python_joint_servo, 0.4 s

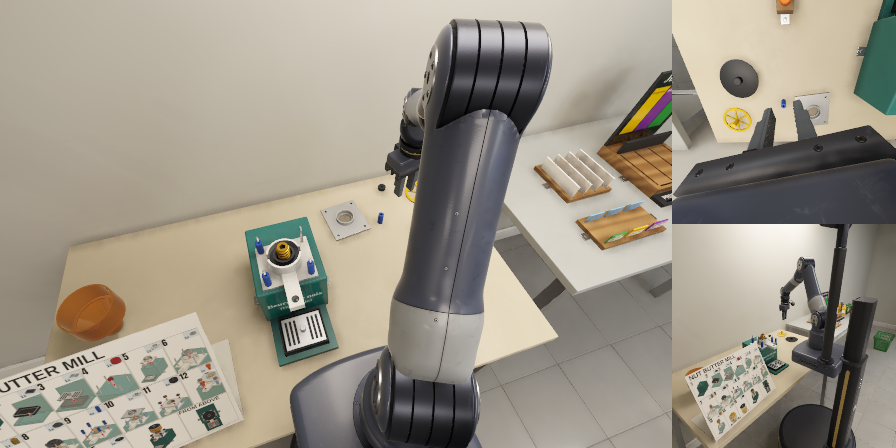R joints 24 40 82 0 58 -40, 498 -197 257, 1 0 -100, -27 96 0, 27. Torso joints 592. Base. Head -17 53. Camera 7 132 850, 58 -18 -79, -30 -96 0
arm.servo_j([0.423, 0.707, 1.426, 0.004, 1.005, -0.697])
arm.gripper.move(0.027)
torso.move(0.592)
base.move(0.000, 0.000, 0.000)
head.move(-0.301, 0.919)

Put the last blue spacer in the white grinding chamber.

arm.servo_j([0.424, 0.705, 1.427, 0.003, 1.004, -0.697])
base.move(0.069, 0.000, 0.001)
